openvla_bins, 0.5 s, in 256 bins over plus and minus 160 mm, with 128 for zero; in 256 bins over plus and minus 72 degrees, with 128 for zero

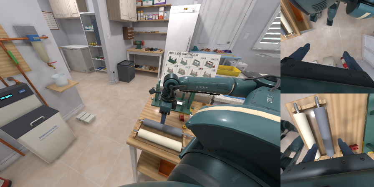R 129 124 509, 0 82 57, 37 -53 76, 68. L -241 67 64, 0 82 57, -78 35 -51, 110. Base. Head -39 34. Camera 509, 0 -82 -57

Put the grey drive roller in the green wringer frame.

126 131 126 128 128 128 157 128 128 128 128 128 128 255 128 128 128 128 128
